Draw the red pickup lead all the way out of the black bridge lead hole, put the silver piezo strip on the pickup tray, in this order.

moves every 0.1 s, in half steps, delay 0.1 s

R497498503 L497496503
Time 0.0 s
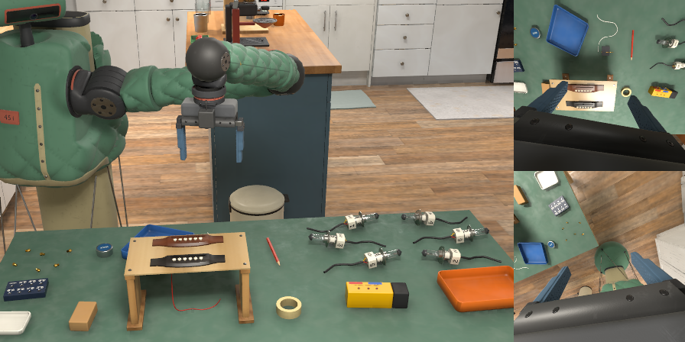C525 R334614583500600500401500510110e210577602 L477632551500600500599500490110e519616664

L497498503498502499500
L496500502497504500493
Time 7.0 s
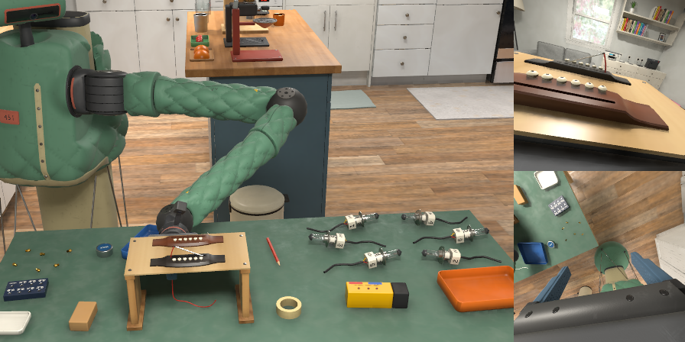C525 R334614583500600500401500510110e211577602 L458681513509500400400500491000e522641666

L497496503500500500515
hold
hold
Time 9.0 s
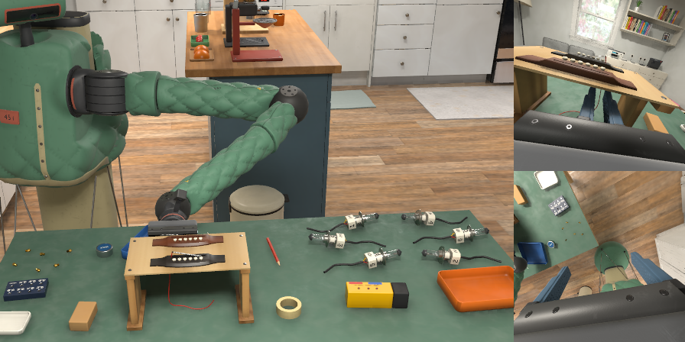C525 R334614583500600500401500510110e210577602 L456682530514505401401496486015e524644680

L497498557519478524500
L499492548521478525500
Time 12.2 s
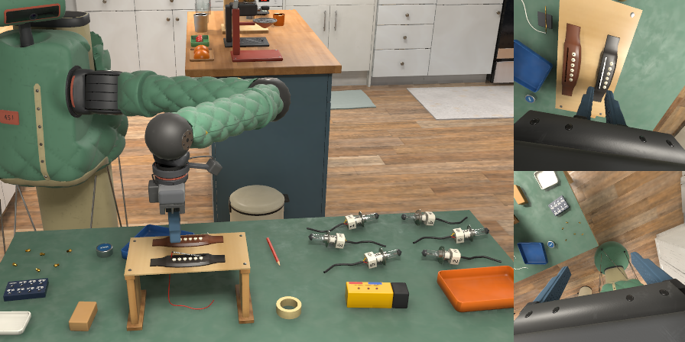C525 R334614583500600500401500510110e211576602 L461659515500600500510500401021e508623631

L499502502
L499510502
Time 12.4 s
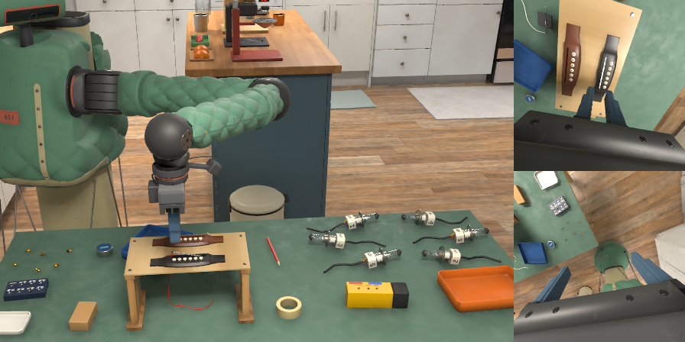C525 R334614583500600500401500510110e211576602 L461659515500600500510500401021e508623631

L499518502497500500500
L499524502497500500497e498504496
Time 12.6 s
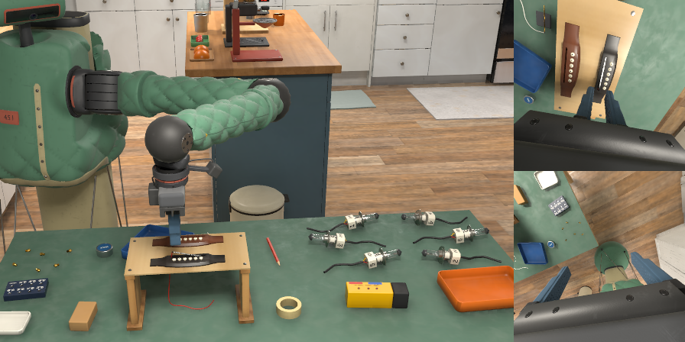C525 R334614583500600500401500510110e211576602 L461661515500600500510500401021e508623631

L497526503e496504492
L496522502e496506492
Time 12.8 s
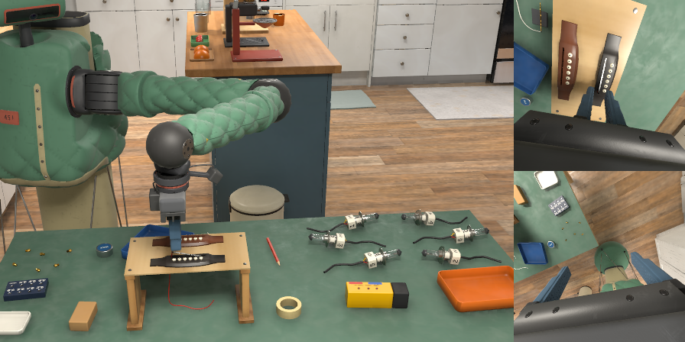C525 R334614583500600500401500510110e211576602 L461664515500600499510499401018e508624632

L499520502e495506488
L499514502
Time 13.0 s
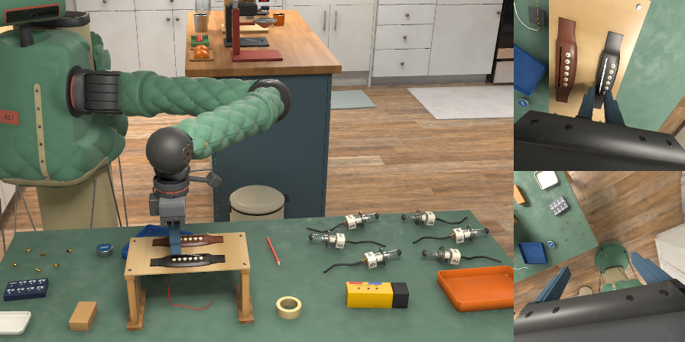C525 R334614583500600500401500510110e211576602 L460667515500600499510499401018e509624632

L499506502
hold
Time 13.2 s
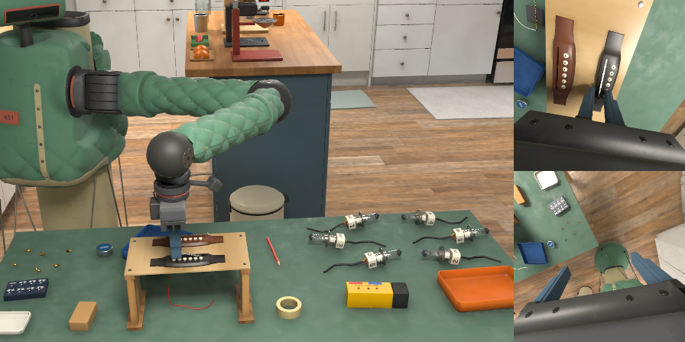C525 R334614583500600500401500510110e211576602 L460669515500600499510499401018e509625632

hold
L497494503500500500482
hold
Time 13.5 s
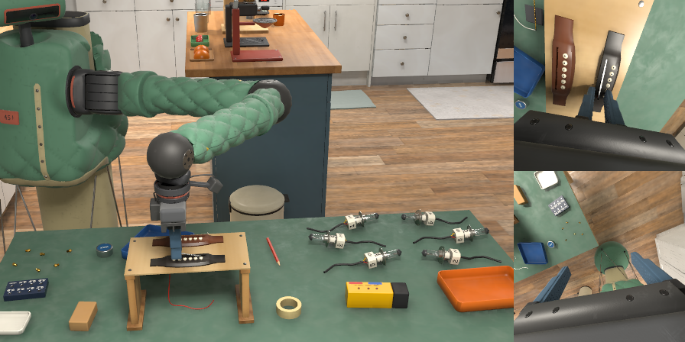C525 R334614583500600500401500510110e211576602 L461669515500600499510499401018e509625632

hold
hold
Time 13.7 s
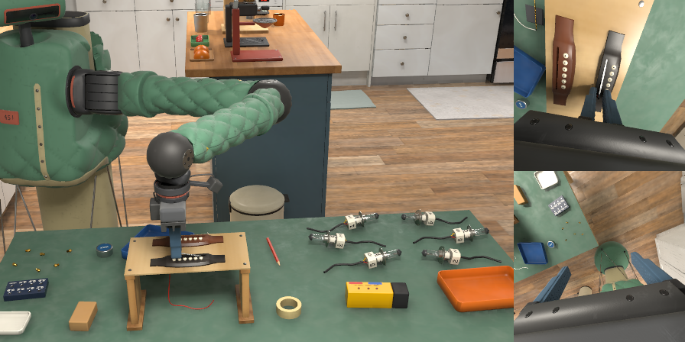C525 R334614583500600500401500510110e211576602 L460669515500600499510499401003e509625632

hold
hold
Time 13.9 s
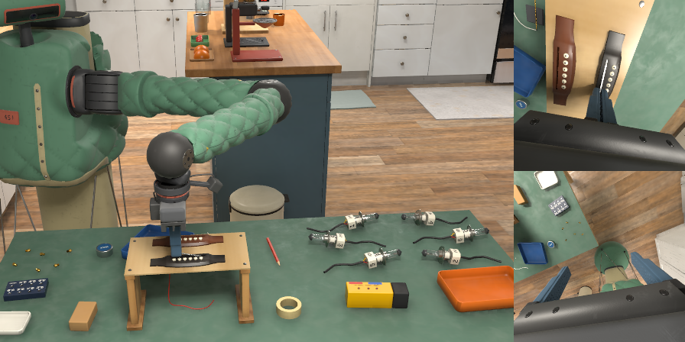C525 R334614583500600500401500510110e211576602 L460669515500600499510499401001e509625632

L496488502
L494476501497500500500
L494450501493500502500
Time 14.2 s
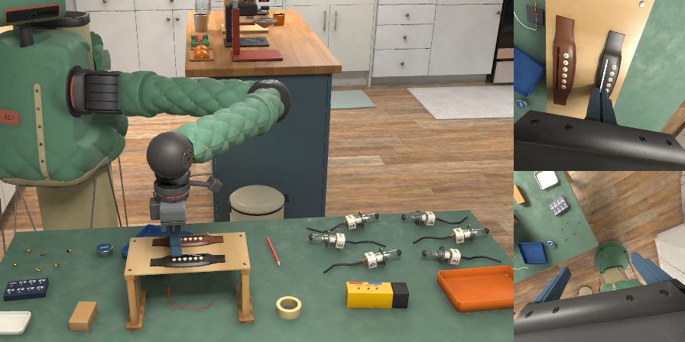C525 R334614583500600500401500510110e211576602 L460668515500600499510500401001e509625632

L496428502489500504500
L495404503485500506500
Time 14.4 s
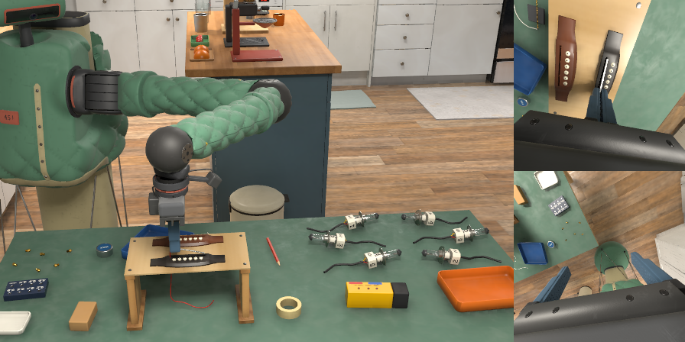C525 R334614582500600500401500510110e211576602 L460664515499600498511498401001e509624633

L497392503481500508500e502482510
L497388503481500508500e501478508
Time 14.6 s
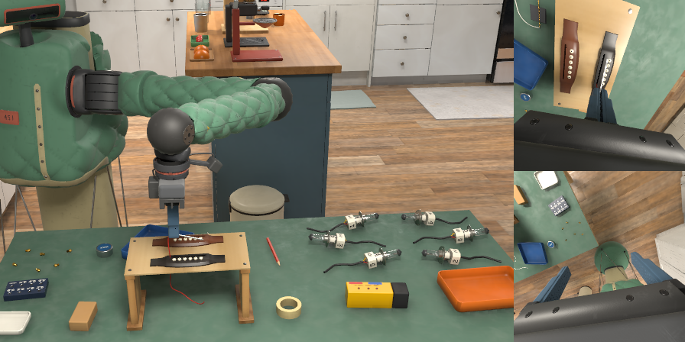C525 R334614583500600500401500510110e211576602 L460655515497600492511493401001e509623634

L497386503478500508500e501480508
L496388502478500508500e499482504
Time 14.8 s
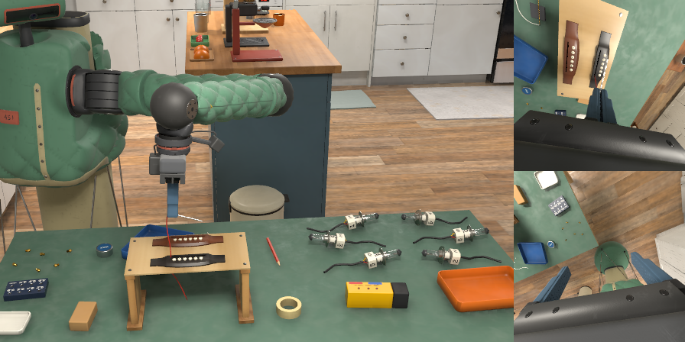C525 R334614583500600500401500510110e211576602 L460643515494599485511486402001e510621637

L499386502480500509500e497482500
L499386502480500509500e495482496
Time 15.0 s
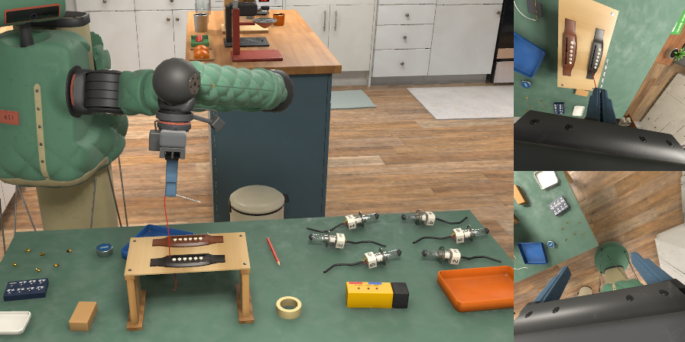C525 R334614583500600500401500510110e211577602 L460632515491597477512478403001e511619638

L497388503481500508500e496482499
L497410503485500506500
